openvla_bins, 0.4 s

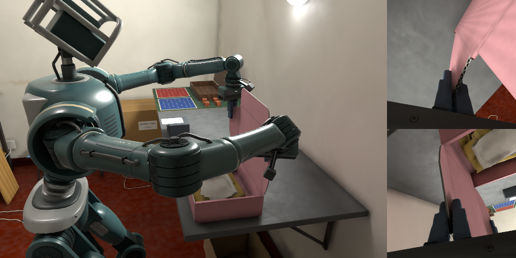R 224 85 864, 9 38 92, -99 -5 12, 6. L 156 -57 1191, 1 91 41, -88 20 -42, 3. Base. Camera 666, 0 -92 -40

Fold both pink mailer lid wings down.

121 127 129 128 164 144 18 121 130 123 126 93 112 11 128 128 128
